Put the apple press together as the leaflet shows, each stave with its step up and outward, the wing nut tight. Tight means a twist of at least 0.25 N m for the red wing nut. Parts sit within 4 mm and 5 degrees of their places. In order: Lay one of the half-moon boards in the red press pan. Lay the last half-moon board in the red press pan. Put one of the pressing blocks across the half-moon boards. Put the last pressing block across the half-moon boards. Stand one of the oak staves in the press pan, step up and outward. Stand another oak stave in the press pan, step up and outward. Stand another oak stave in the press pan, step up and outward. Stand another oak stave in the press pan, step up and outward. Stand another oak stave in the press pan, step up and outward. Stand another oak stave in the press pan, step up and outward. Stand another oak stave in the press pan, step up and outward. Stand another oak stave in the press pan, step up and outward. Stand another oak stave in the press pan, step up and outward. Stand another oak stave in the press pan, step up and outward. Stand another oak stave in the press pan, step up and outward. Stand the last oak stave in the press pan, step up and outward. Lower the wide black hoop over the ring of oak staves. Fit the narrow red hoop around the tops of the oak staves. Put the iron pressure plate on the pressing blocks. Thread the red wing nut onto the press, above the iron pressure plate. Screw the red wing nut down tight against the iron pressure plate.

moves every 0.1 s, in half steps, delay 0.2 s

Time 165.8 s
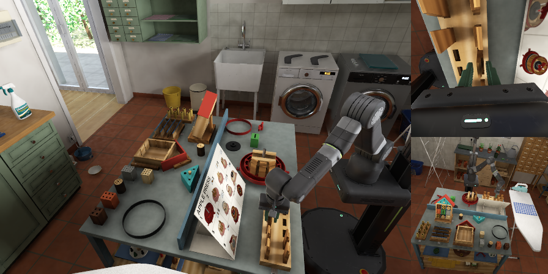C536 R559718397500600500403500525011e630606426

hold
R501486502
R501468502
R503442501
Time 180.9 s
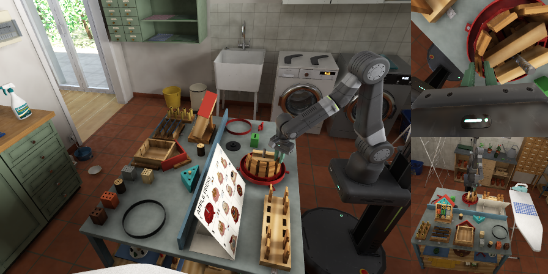C536 R586708478500600500429500571018e651583466

R473466416500566500500
R467488394499584498500
R462498385499592498500
R461500383498594501500
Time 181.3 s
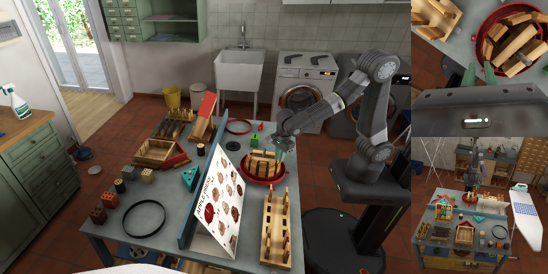C536 R581699464500600500463500593018e653583460

R461500383498594501500
R464498384498592501500
R463500382498592501500
R461500383497594499500
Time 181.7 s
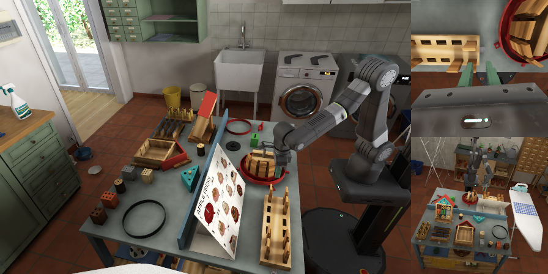C536 R572699437500600500533500594026e646587449

R462500385499594498500
R462498385500594500500
R462498385498594501500
R464502389498590501500
